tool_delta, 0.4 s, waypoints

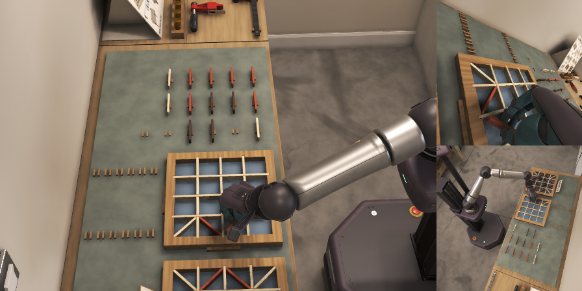R 18 1195 774, 3 99 10, -70 -5 71, 1, tips 14 38 124, 24 54 125, 5 55 125, -10 42 56, -22 42 51. Base. Camera 1254, -1 77 64, 100 2 0

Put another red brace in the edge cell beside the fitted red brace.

R506500507500505503499t502515494i498492497m500493496r500499501l500500500 B500499500
